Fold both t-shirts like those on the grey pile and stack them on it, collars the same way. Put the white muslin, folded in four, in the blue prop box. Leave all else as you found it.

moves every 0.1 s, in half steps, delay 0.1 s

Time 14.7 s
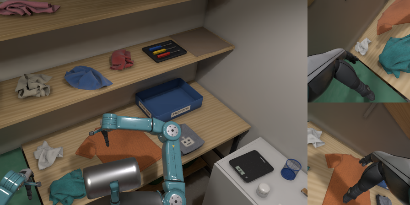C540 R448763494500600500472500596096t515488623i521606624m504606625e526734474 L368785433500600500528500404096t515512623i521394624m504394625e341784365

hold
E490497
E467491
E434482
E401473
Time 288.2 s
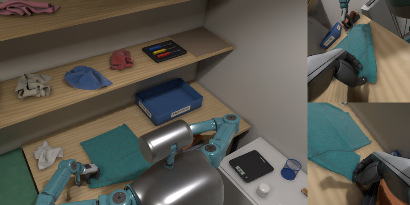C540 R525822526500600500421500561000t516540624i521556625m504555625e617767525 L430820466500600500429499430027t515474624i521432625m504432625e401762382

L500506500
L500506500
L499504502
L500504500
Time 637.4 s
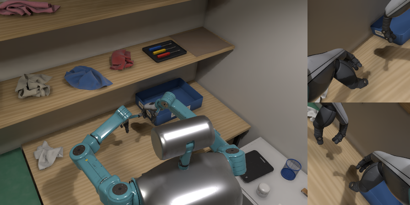C540 R498777540496600497428499570044t515517624i521576625m504576625e581760497 L465780523516599500547493412040t515481624i521426625m504426626e431742443

B505567527
B504566527
B504564526
B504560524
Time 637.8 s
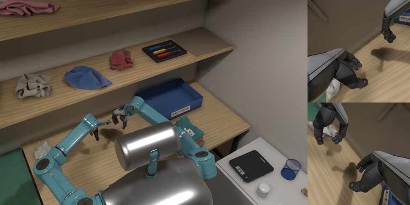C540 R457777527497600497423500563044t515517624i521576625m504576625e543760491 L426780507516599502554493416040t515481624i521426625m504426626e399742424

B504555522
B503549519
L502500501500500500500 B503542517
B503534514
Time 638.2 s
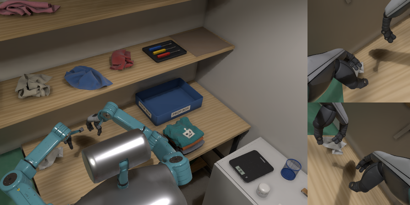C540 R426777513497600496419500558044t515517624i521576625m504576625e513760482 L396780491516599503559493420040t515481624i521426625m504426626e374742406

B502525510
B501517507
B501508504
hold
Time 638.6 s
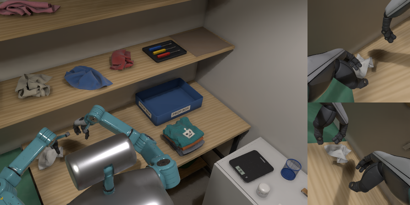C540 R413777507497600496417500556044t515517624i521576625m504576625e499760478 L384780484516599504562493422040t515481624i521426625m504426626e362742396

hold
hold
hold
hold
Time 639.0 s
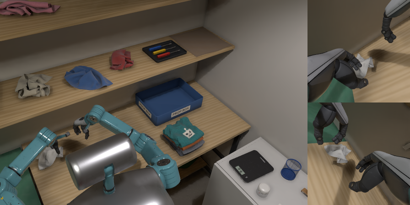C540 R413777507497600496417499556044t515517624i521576625m504576625e498760478 L384780484516599503562493422040t515481624i521426625m504426626e362742396

hold
hold
R500502500 L500502500
R500514500e495520497 L500514500e507540504
R499534502e490544496 L500534500e512580508
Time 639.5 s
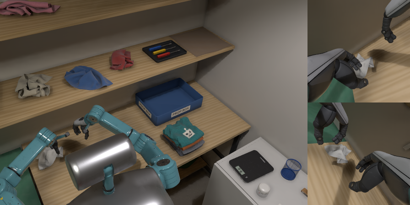C540 R413778507497600496417499556044t515517624i521576625m504576625e498760478 L384780484516599504562493422040t515481624i521426625m504426626e362742396

R499550502498500499500e491560499 L499550502498500499500e514598509
R499554502e493564500 L498556503e515598510
R500550500e493560500 L500550500e514590509
R499542497e493556503 L503542499e512580508
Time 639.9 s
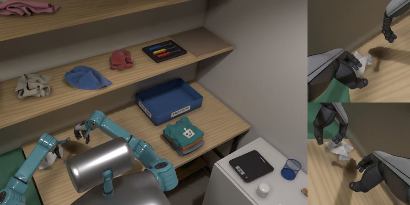C540 R413789507497600496417500556044t515517624i521576625m504576625e496772477 L384791484517599503562492422040t515481624i521426625m504426626e364760398

R500536500e492552505 L500536500e512576510
R500526500e490548505 L500528500e515572514
R501508498502500501500e491530504 L501510498e517552511
L501498498502500501500e513522506
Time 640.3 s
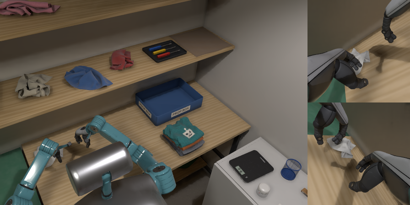C540 R413795507497600496417500556044t515517624i521576625m504576625e495783478 L384798484517599503562492422040t515481624i521426625m504426626e367777400

hold
hold
hold
L485506498499502502500t500497500i500503500m500503500
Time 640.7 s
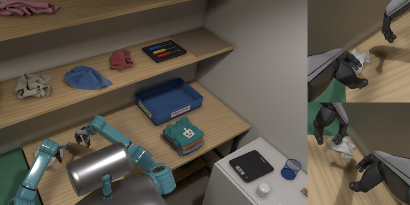C540 R413795507497600497417499556044t515517624i521576625m504576625e494784478 L384797484516599504562493422040t515481624i521426625m504426626e369780401

L472506492498506503500t500495499m500502499
L461508490497508505500t500498500i500502500m500502500
L456510491498508506500t500495499i500503499m500502499
L452514491498510506500t500501500i500501500m500501500
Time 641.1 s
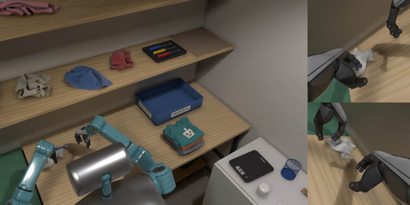C540 R413795507497600496417499556044t515517624i521576625m504576625e494784478 L377799482513599502559493419034t515477624i521428625m504428625e367780398

L452516491498510506500i500499500
L449516491499512509500
L450516492499514509500i500499500
L456518495501516510500
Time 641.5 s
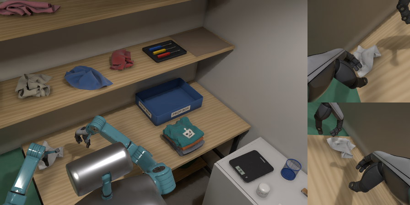C540 R413795507497600496417499556044t515517624i521576625m504576625e494784478 L367802480508600500552496415034t515478624i521428625m504429625e362780393

L458520499501516510500
L461518501501514510500
L467514503502512508500
L482510503
